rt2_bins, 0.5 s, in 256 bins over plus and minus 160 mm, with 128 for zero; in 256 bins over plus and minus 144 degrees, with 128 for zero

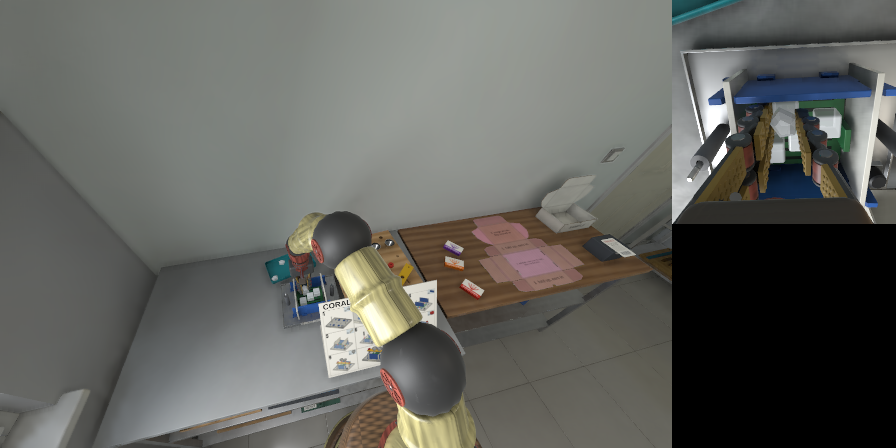R 611 263 933, 0 0 -100, 12 -99 0, 22. Base. Camera 62 187 1834, 71 -8 -70, -10 -99 0

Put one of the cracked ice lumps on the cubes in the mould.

0 128 128 128 128 128 128 184 128 128 128
